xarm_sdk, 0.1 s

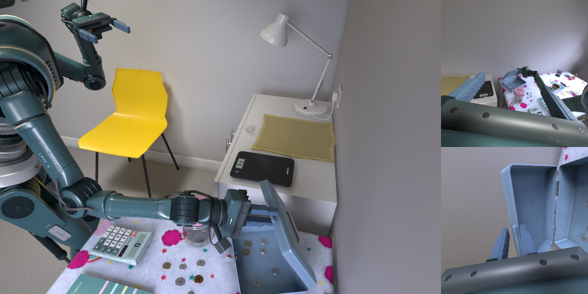R 507 -675 209, 91 -35 -25, -25 3 -97, 22. L 335 -36 523, 37 -92 -16, -93 -36 -7, 110. Camera 140 -1072 757, 41 73 -55, 87 -49 0
right.set_servo_cartesian([507.3, -675.1, 209.3, -104.2, -3.3, -110.1])
right.set_gripper_position(167)
left.set_servo_cartesian([334.9, -36.1, 522.9, -155.6, -80.1, -92.9])
left.set_gripper_position(850)

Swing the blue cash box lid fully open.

right.set_servo_cartesian([518.0, -680.6, 211.3, -104.4, -0.8, -113.1])
right.set_gripper_position(152)
left.set_servo_cartesian([334.8, -36.1, 522.9, -155.5, -80.1, -93.0])
